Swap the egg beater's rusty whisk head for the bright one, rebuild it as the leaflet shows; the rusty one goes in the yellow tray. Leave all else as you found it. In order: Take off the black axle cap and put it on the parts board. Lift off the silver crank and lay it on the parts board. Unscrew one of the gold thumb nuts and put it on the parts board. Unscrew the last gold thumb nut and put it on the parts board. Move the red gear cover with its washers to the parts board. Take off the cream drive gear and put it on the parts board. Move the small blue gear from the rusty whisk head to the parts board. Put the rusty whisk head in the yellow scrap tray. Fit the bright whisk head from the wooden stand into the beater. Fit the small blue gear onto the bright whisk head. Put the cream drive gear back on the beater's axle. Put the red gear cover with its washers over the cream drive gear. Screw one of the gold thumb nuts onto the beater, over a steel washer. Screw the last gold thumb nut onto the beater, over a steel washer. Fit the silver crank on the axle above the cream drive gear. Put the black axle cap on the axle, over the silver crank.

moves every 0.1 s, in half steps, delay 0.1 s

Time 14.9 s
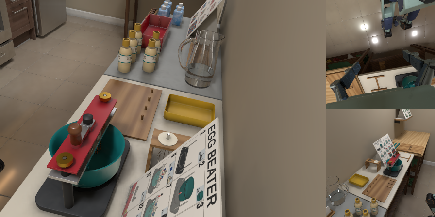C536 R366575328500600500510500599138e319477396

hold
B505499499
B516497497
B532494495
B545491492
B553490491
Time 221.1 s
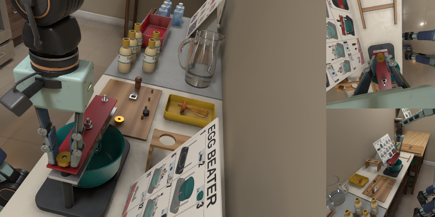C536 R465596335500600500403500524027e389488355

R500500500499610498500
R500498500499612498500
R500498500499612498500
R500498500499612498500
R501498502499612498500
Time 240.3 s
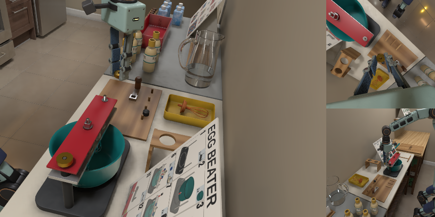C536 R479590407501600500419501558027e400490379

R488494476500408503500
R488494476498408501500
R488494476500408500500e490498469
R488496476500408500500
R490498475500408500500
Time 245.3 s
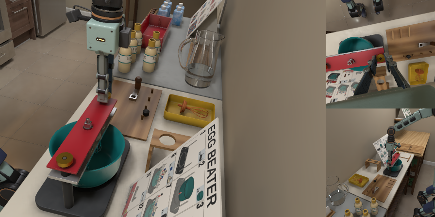C536 R474596389500600500528500596027e396487379

R501498502500612497500
R501498502500612500500
R501498502502612499500
R501498502500612497500
R501498502499610498500
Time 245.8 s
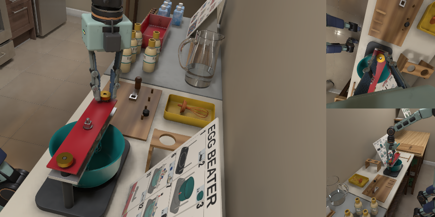C536 R474596389500600500594500534027e395487383

R501498502500612497500e498498510
R501498502500612497500
R501498502502612499500
R501498502500612497500
R501498502500612497500
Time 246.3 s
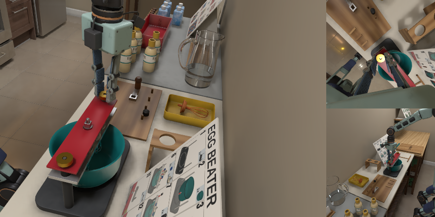C536 R474596389500600500576500435027e395487386

R501496502502606499500
R501496502500582500500
R501498502499554498500
R501498502500540500500e497502528
R500498503500536500500e500508560
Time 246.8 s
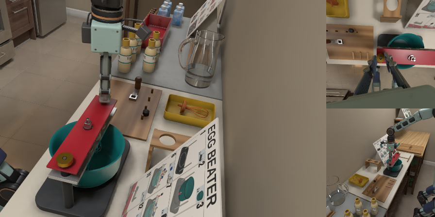C536 R474596389500600500511500401027e395487390

R500498503500536500500e501516582
R500498503500534500500e502522587
R501496504499522498500e500518560
hold
hold
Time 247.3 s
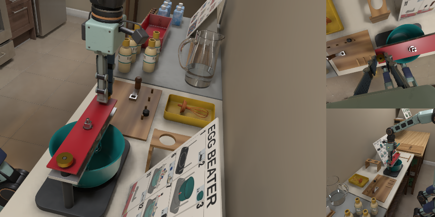C536 R474596389500600500484500401027e396491408

hold
R501496504502498499514
hold
hold
R500502497498500501500
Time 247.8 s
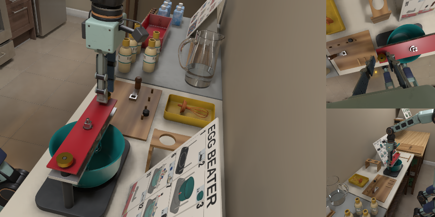C536 R474596390500600500485501401041e395491408

R500502497498480501500
R499500498500436500500
R499500498500402500500
R499500498500390500500
R500500500500388500500
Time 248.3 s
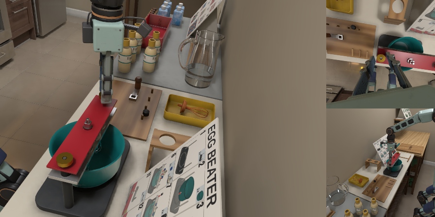C536 R474596389500600500545500411041e395489403

R499500498500388500500
R500500500500386500500
R500500500500386500500
R500500500500388500500
R500500500500390500500
